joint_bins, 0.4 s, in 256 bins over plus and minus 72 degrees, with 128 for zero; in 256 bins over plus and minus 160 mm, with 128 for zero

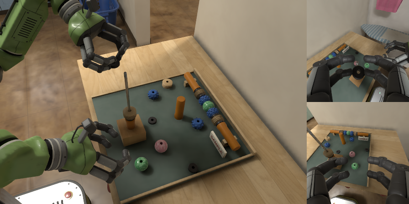R joints 1 -61 51 123 31 -72 97, 432 -161 218, 78 16 -60, 20 -98 0, 40, tips 18 -28 131, 18 28 130, -18 28 130, -18 -28 130. L joints -3 -27 64 101 79 -115 95, 488 13 334, 48 -68 -56, -82 -58 -1, 17, tips 18 19 130, 18 -14 129, -18 -19 130, -18 23 131. Torso joints 790. Base. Camera 402 -460 731, 23 61 -76, 94 -35 1

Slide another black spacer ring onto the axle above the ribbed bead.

128 128 128 128 128 128 128 80 128 128 128 128 128 128 128 128 128 128 128 128 124 133 127 124 123 131 128 34 128 128 128 128 128 128 128 128 128 128 128 128 128 128 128 128
